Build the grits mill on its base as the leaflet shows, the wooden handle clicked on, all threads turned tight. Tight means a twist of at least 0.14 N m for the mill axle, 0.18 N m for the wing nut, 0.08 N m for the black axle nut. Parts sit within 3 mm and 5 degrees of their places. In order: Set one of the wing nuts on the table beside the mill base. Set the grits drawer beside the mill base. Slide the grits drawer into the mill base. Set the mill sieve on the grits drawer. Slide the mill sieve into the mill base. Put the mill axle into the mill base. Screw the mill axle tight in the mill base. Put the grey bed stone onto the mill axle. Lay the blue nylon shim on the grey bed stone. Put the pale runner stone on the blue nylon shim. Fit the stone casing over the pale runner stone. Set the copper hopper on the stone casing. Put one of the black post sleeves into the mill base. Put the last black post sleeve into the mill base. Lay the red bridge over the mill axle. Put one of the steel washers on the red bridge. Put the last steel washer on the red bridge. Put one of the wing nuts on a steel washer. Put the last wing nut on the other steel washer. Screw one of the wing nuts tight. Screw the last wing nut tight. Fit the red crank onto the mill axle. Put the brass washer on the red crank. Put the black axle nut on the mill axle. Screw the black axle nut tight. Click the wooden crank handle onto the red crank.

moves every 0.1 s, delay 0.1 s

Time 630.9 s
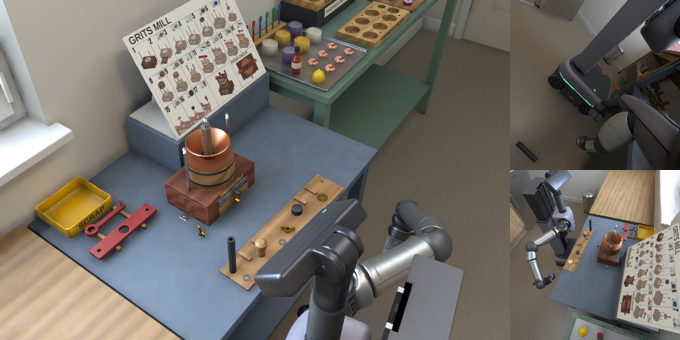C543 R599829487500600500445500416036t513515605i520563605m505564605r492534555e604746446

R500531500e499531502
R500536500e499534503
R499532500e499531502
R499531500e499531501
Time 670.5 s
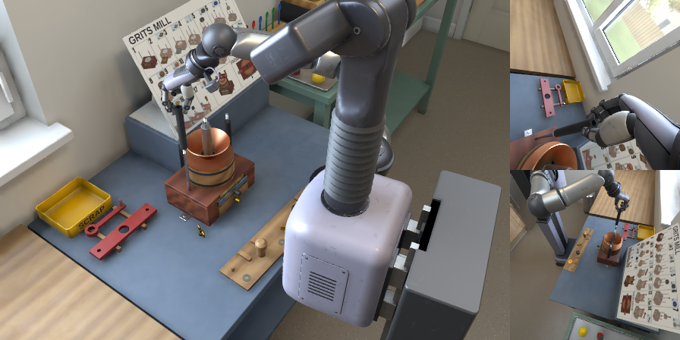C543 R454672486500600503401500510010t513530604i520553605m505551605r492536547e550644485

R500509499
R500506499
hold
hold
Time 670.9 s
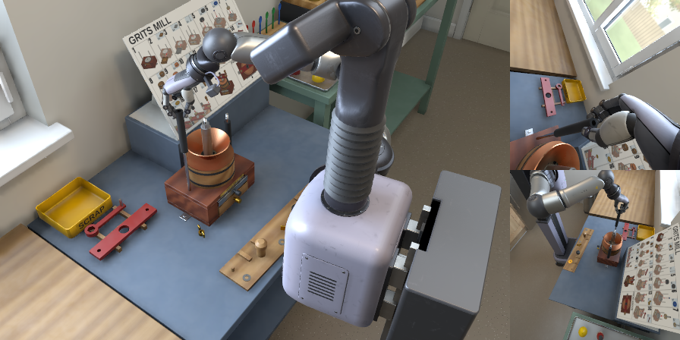C543 R454675486500600503401500510010t513530604i520553605m505551605r492536547e550645485

hold
R500505499
R500511499
R500517499
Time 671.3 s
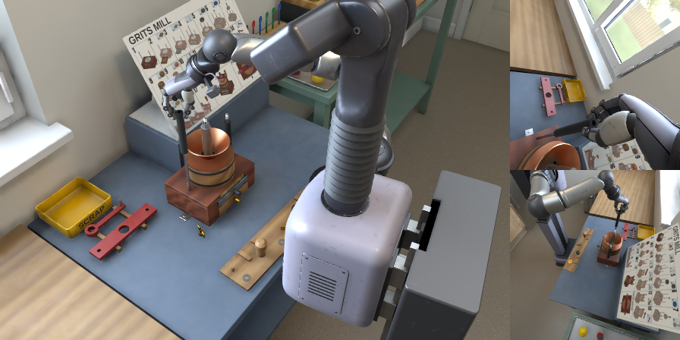C543 R454676486500600503401500510010t513530604i520553605m505551605r492536547e550645485

R500520499
R500521499
R500521499
R500520499
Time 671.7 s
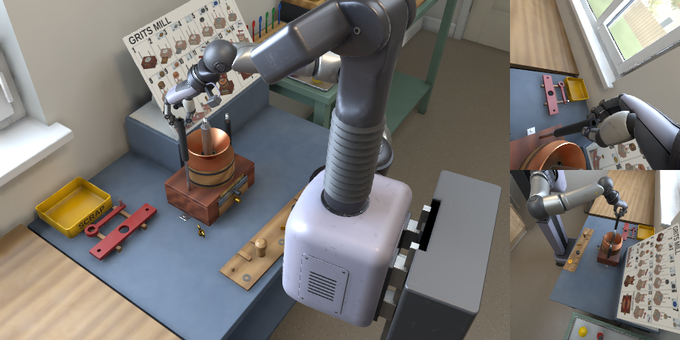C543 R454682486500600503401500510010t513530604i520553605m505551605r492536547e551646485

R500521499
R500524498
R500528499
R500536499
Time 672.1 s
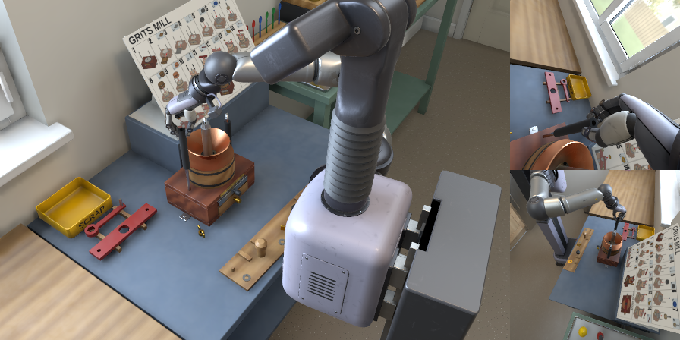C543 R454689486500600503401500510010t513530604i520553605m505551605r492536547e551647485

R500542499
R500542499
R500538499
R500530499
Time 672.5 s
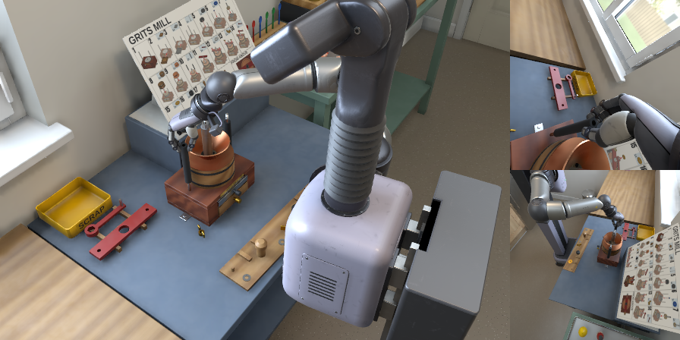C543 R454702486500600503401500510010t513530604i520553605m505551605r492536547e551649485

R500522499t500509497i500495499m500495498
Rt500503499i500498500m500498499
R500506499t500499500i500501500m500501500
Rt500498500i499502500m500502500
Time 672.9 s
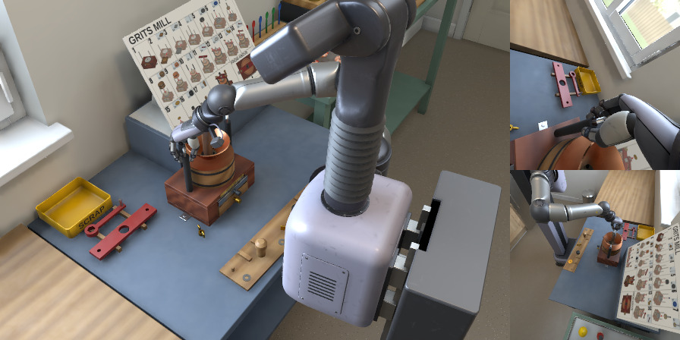C543 R454709486500600503401500510011t513529604i520553605m505551605r492536547e550651485

Rt500497500i500504500m500504500
Rt500496500i500505500m500504500
Rt500493500i500506500m500506500r500499504
Ri500503500r500498505
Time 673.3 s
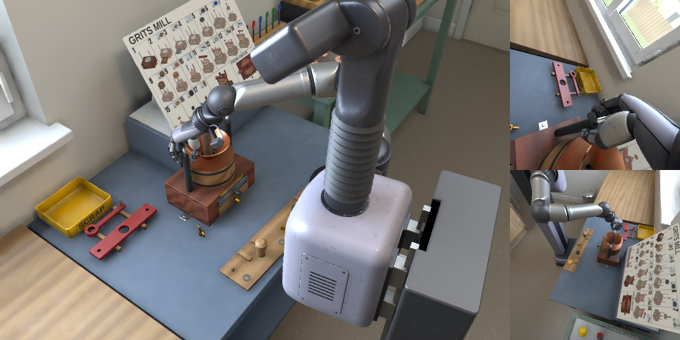C543 R454709486500600503401500511019t513525604i520558605m505555605r492536547e550651485

Ri500499500r500498506
Rr500499505
hold
Rm501500500
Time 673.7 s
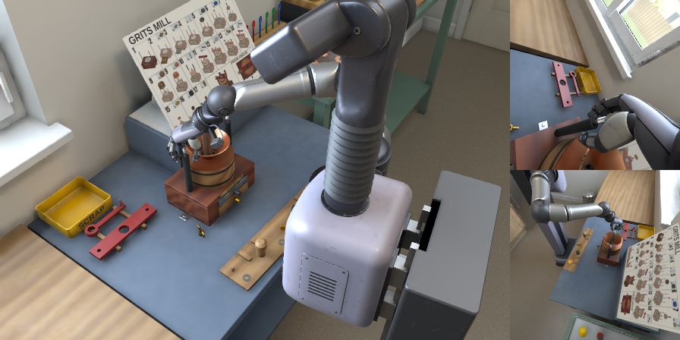C543 R454709486500600503401500510026t513521604i520558605m505559605r492533554e550651485

hold
hold
R500490499
R500480499
R500468499i500501500
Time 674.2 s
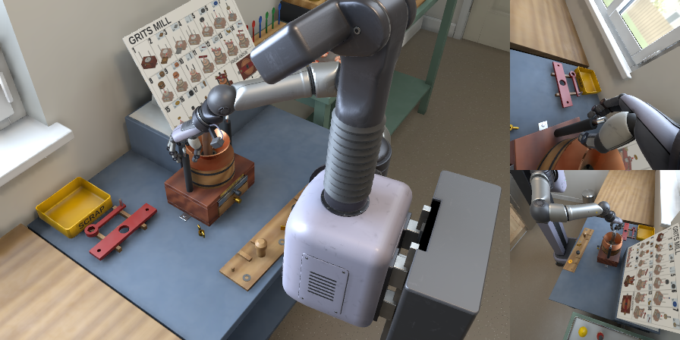C543 R454708486500600503401500510025t513520604i520558605m506559605r492534555e550651485

R499464498t500495500i500505500m500504500
R497469495500503500500t500489500i500511500m500511500
R493481491500505500500
R487496485500510500500e486502502
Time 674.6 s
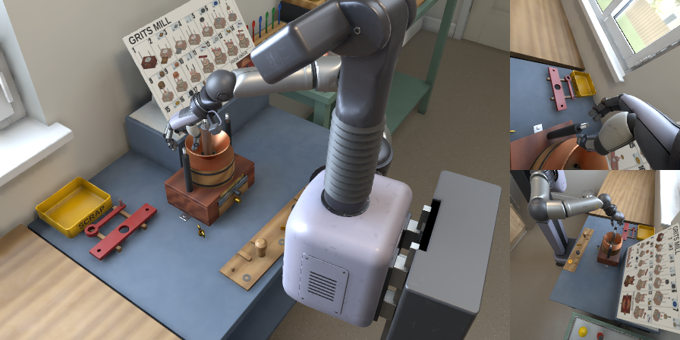C543 R453698485500600503401499512039t513514605i520565605m506565605r492534555e551649485

R480509480499513500500e476504503
R471523477499517500500
R463535476499519501500t500499500
R455549479499519501500
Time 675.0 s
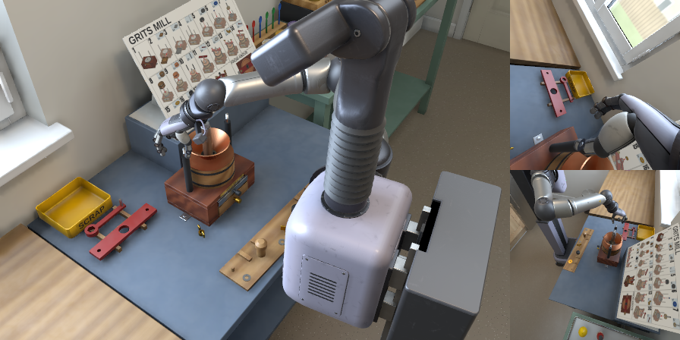C543 R447701480501600502403500526047t513510604i520569605m506570605r492534555e545650486

R449558481499519501500e437523492
R446563481499517501500e433530485
R445564478499516501500e433533478
R447561476499514501500e435535471
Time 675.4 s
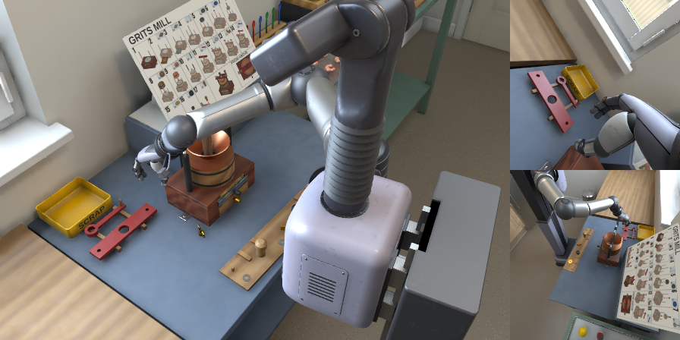C543 R431719474501600501410500545048t512509604i520569605m506570605r492534555e526655484

R450558475499512501500
R456551478500510501500
R465544481500508501500
R477536487
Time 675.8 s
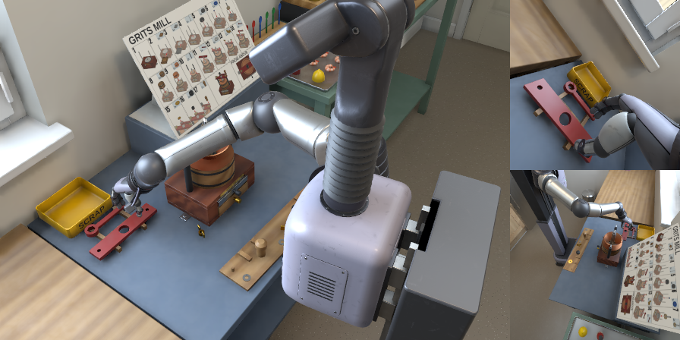C543 R416737467501600500417501556048t512509604i520569605m506570605r492534555e506665474

R487527492500503501500
R494517496
hold
hold
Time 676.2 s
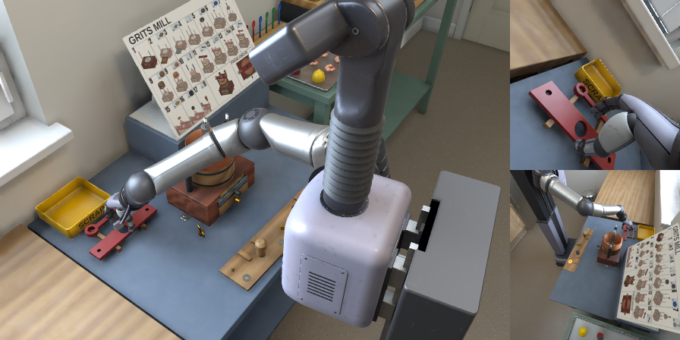C543 R411746465500600500419500559048t512509604i520569605m506570605r492534555e498671467

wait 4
R501499499
hold
hold
R502504499
R502509499
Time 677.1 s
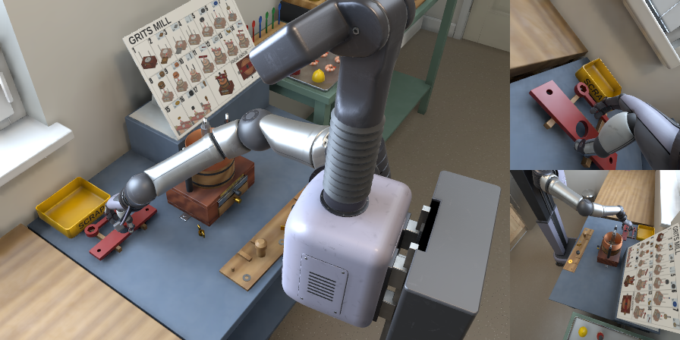C543 R411746465500600500419500559048t512509604i520569605m506570605r492534555e498671467

R502513499
R501513499
R501510499
hold
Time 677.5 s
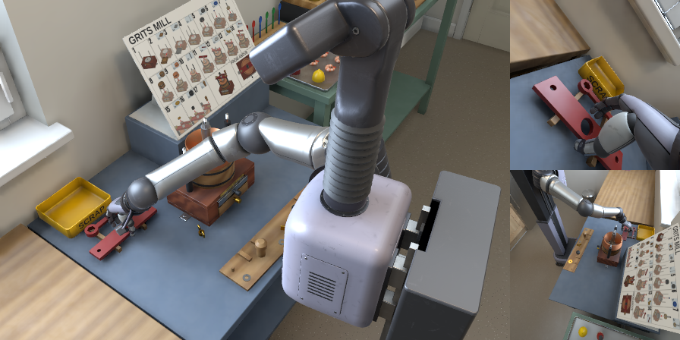C543 R412750465500600500419500559048t512509604i520569605m506570605r492534555e498673466

hold
Rt500505500i500496500m500496500
Ri500495500m500495500
Rt500505500i500495500
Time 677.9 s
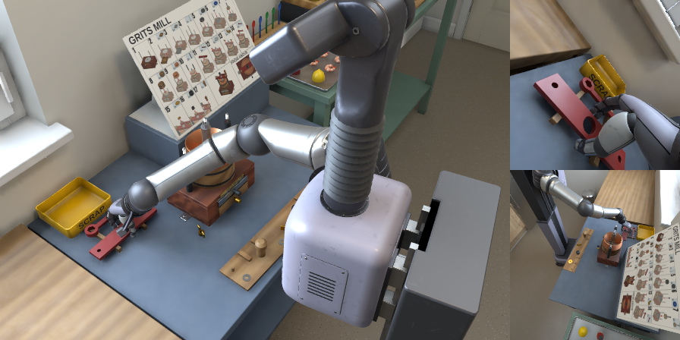C543 R412751465500600500419500559044t513511604i520567605m506568605r492534555e498674465

Rt500504500i500495500m500495500
Rt500504500i500500501m500495500
Rt500499500m499500500
Rt501510499i499496500m499496499
Rt502521495i499489498m499491497r500500498
Rt502529492i499486497m500486496
Rt502527492r500500497
R500498499t502528491i499484496m500485495
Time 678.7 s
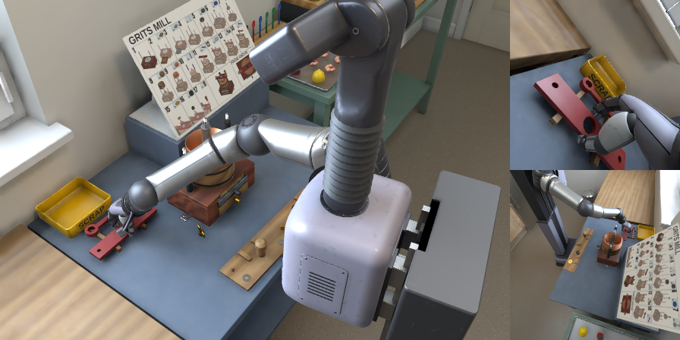C543 R412751465500600500419500559035t513516604i520563606m505563605r492534553e498674465

R500492499r500500498
R500486499r500500498
R500481499r500500498e504494506
R501480499
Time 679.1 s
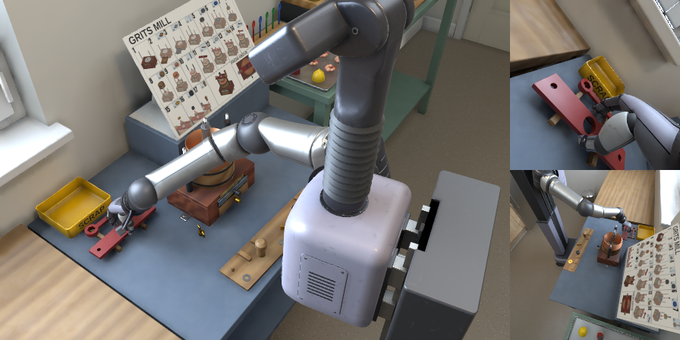C543 R412749465500600500419500559034t512516604i521563605m506563605r492534551e498673466

R501484499t503528491r500500498
hold
hold
Rr500501499
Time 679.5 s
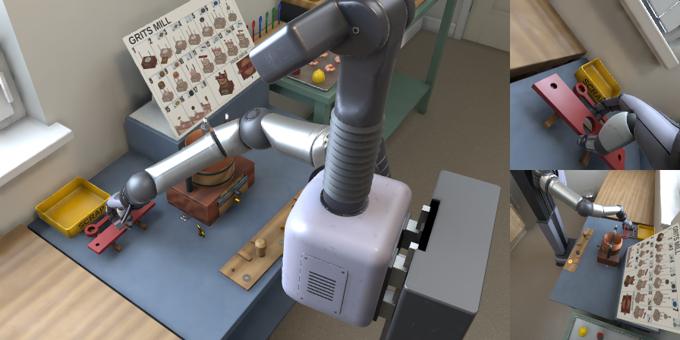C543 R412745465500600500419500559034t512516604i521563605m506563605r492534549e499671467

hold
hold
R501490499
R504479501t504528491r499501499
R510465507
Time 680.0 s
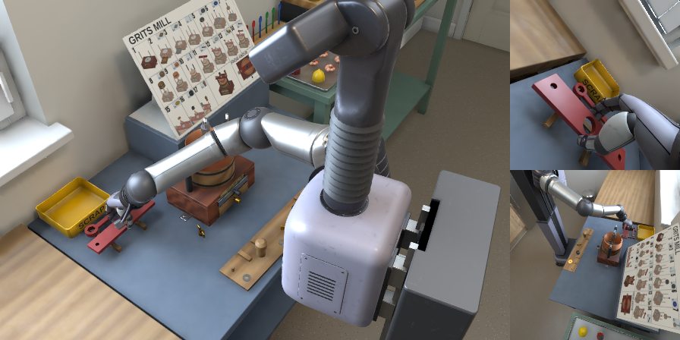C543 R412744465500600500419500559034t512516604i521563605m506563605r492535548e499671468

R519454513
R526445519e532474528
R531440522
R532437524
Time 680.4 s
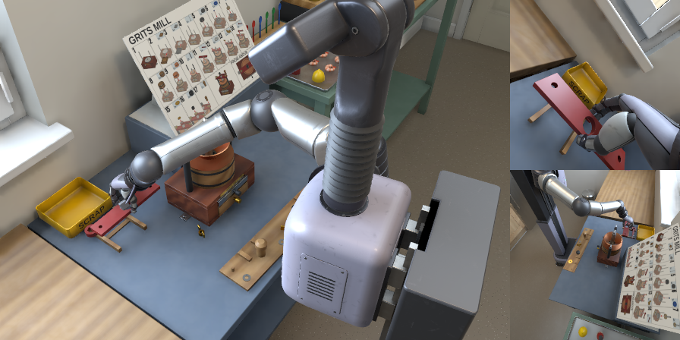C543 R417730469500600500419500559034t513516605i521563605m506563605r491535547e505664474

R533436524
R533436524
R533436524e542477515
R533435525500501499500
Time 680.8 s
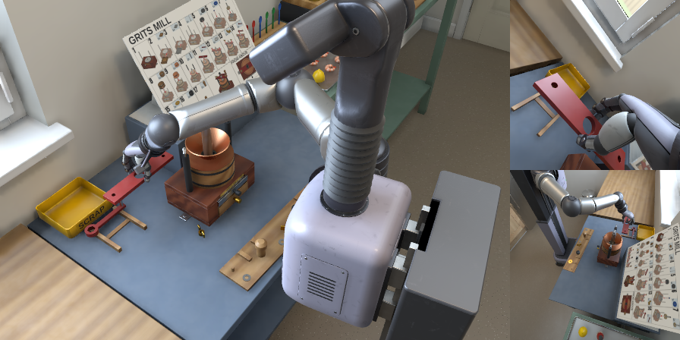C543 R427711477500600500419500559034t513516605i521563605m506563605r491535547e518655482

R534436525
R537439526
R541445528
R548457532500501500500
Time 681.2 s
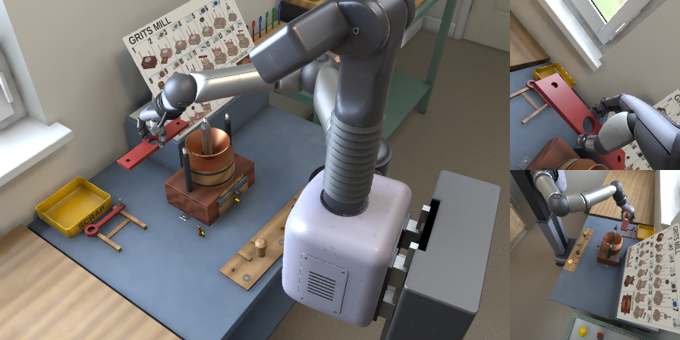C543 R438692486500600500420500559034t513516605i521563605m506563605r491535547e530648485

R554471534
R557484534500502500500
R556492531
R547498524
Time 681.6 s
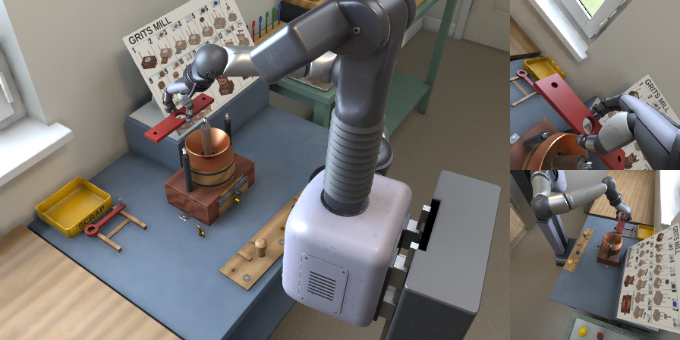C543 R454683496500600500420500560034t513516605i521563605m506563605r491535547e546646485

R535503517
R521515510
R510527505
R504531501
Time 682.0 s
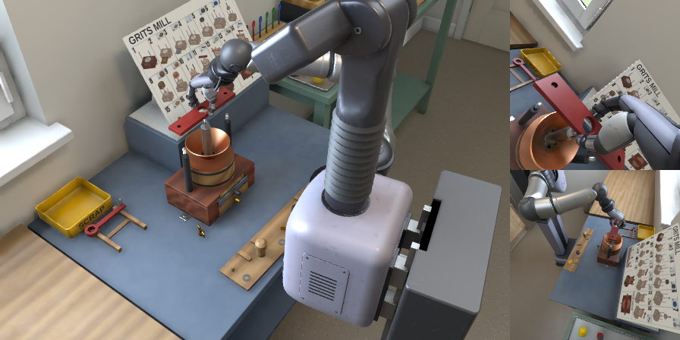C543 R465685502500600500421500561034t513516605i521563605m506563605r491535547e559647483

R501528499
R500518499
R500509499
hold
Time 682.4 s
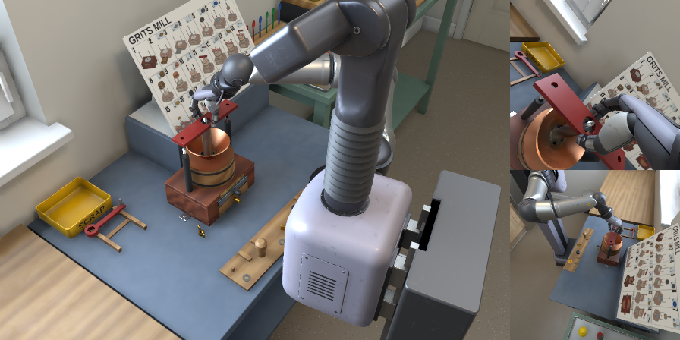C543 R466693503500600500421500561034t513516605i521563605m506563605r491535547e560649483

hold
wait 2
R500500499500499500500
R499501499500498500500
R499503499500497500500t502529491i497485497r500501500
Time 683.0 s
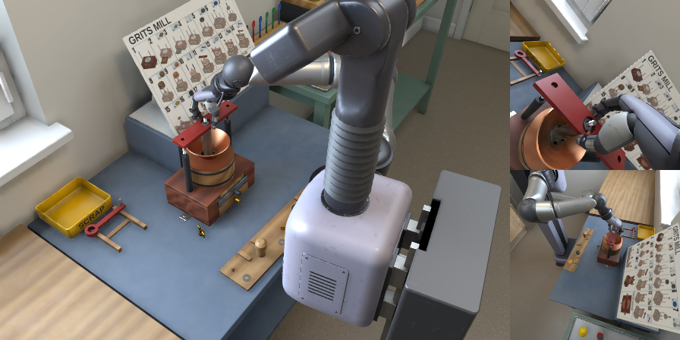C543 R466694503500600500420500561034t513516605i521563605m506563605r491535547e560649483

R499504499
R500504499
R500504499
hold
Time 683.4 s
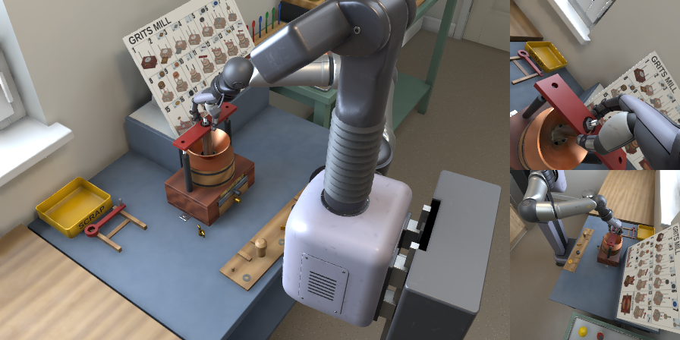C543 R466696503500600500419500559034t513516605i519563606m506563605r491536547e560649483

hold
hold
hold
R500496498
R500494498t501529491
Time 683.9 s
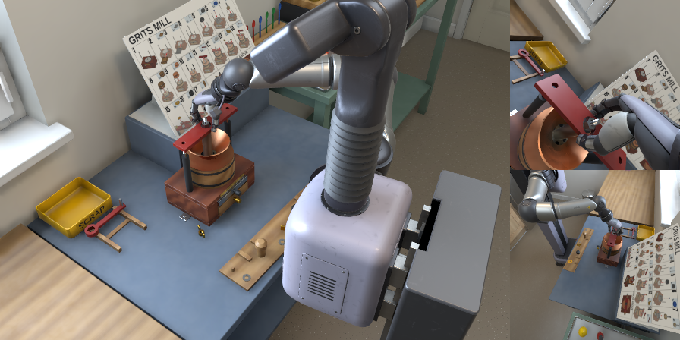C543 R466696503500600500419500559034t513516605i519563606m506563605r491536547e560649483

R500492499
R500491499
hold
hold
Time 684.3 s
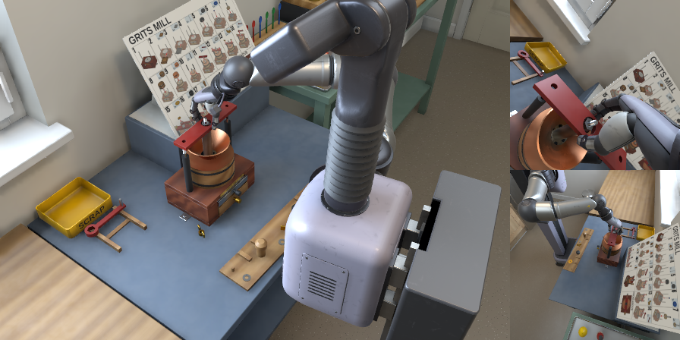C543 R466695503500600500419500559034t512516605i519563606m506563605r491536547e560649483

hold
hold
R499500498499500500500
R499503498499501501500
R499505498
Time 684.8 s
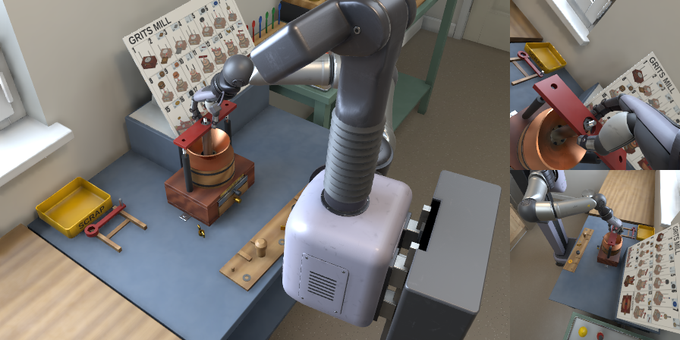C543 R466694503500600499419500559034t512516605i519563606m506563605r491536547e560649483

R500506499499501501500
R500504499
hold
R500500499
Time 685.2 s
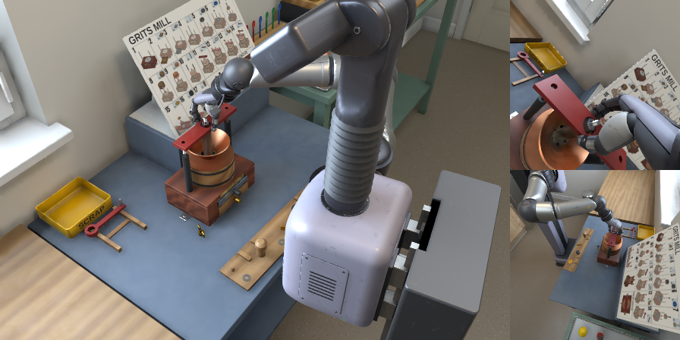C543 R465696503499600498420500559034t512516605i519563606m506563605r491536547e560649483

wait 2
R500500499
R500502499
R500504499
R500504499
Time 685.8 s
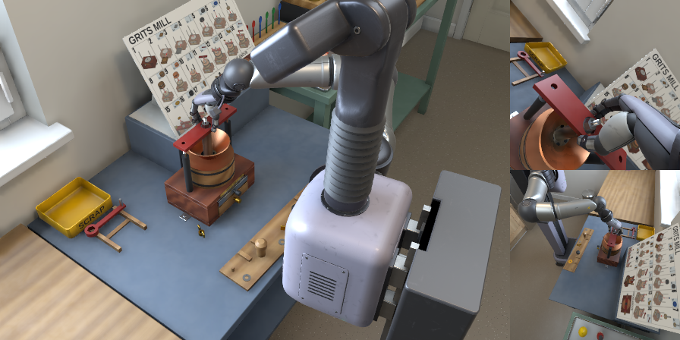C543 R466697503499600498420500559034t512516605i519563606m506563605r491536547e560649483

R500505499
R500504499
R500503498
hold
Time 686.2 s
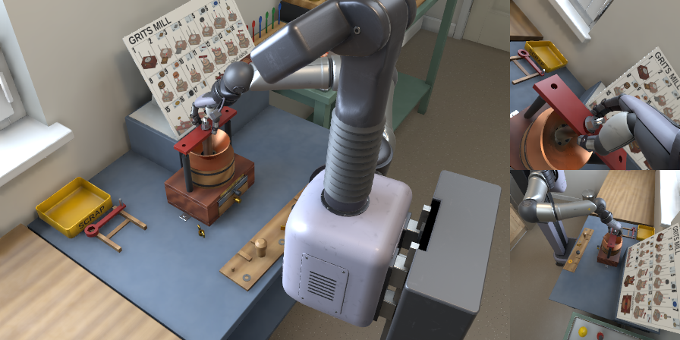C543 R466699503499600498420500559034t512516605i519563606m506563605r491536547e560649483

hold
hold
R500504499
R500509499
R500514499
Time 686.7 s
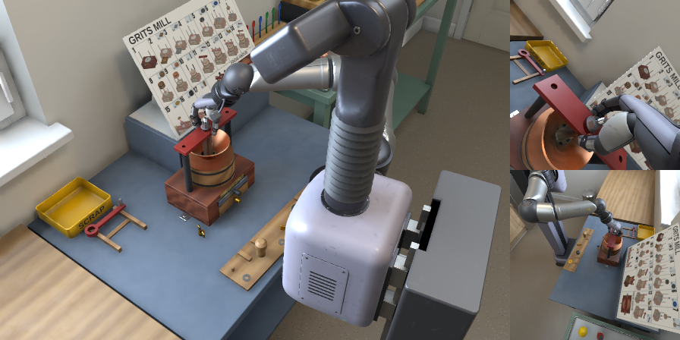C543 R466699502499600498420500559034t512516605i519563606m506563605r491536547e560650483

R500515499t501522494i500489498m499489497
R500511499t500508499i500496500m500496500
Rt500499500i500501500m500501500
R500501499t500498500i499502500m500502500
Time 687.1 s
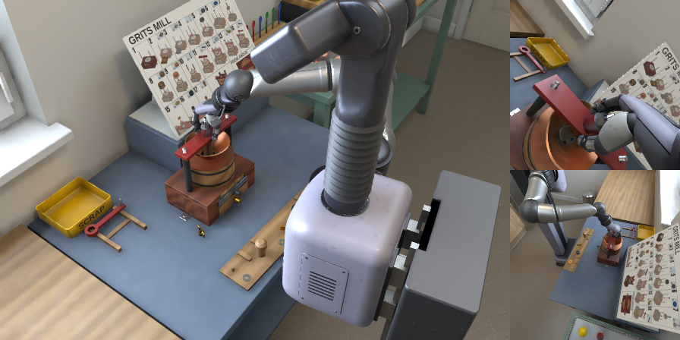C543 R466704503499600498420500560035t512516605i520563606m505563605r491536547e560650483

Rt500497500i499503500m500503500
Rt500497500i500504500m500504500
Rt501494500i500506500m500506500r500499504
Rt501496500i501503500m500503500
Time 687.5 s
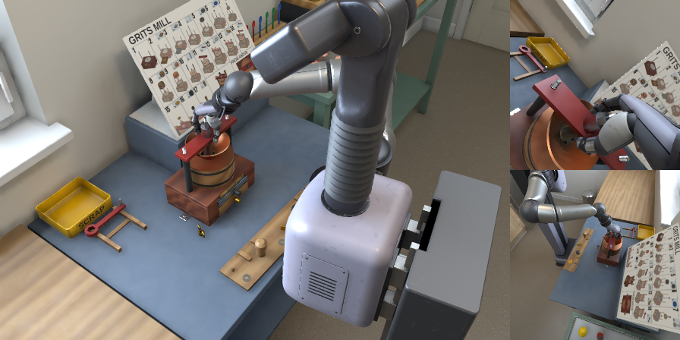C543 R466704503499600498420500560042t512512605i519566606m505567606r491536547e560650483

Rr500499504
Rr500499504
Rr501499504
hold
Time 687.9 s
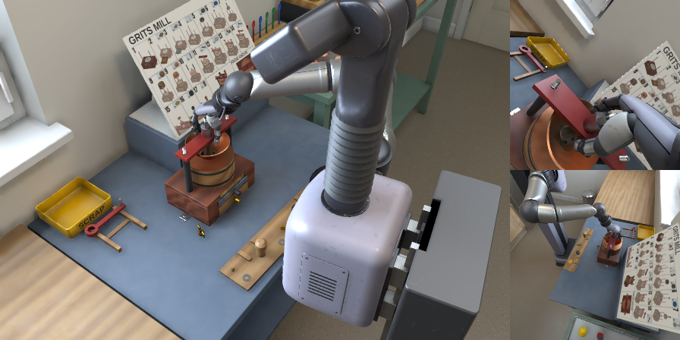C543 R466705503499600498420500560049t513509605i520570606m505570605r491535552e560650483

Rr500499502
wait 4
R499500499
hold
hold
hold
R500492499
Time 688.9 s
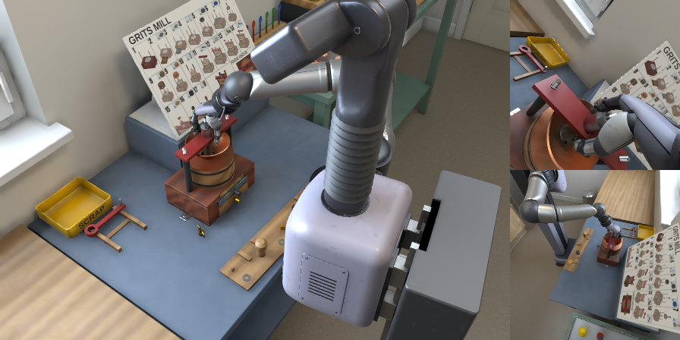C543 R465705503499600498420500560049t513508605i520570606m505570605r491534555e559650483

R500484499
R500473499
R500466498
R500462498
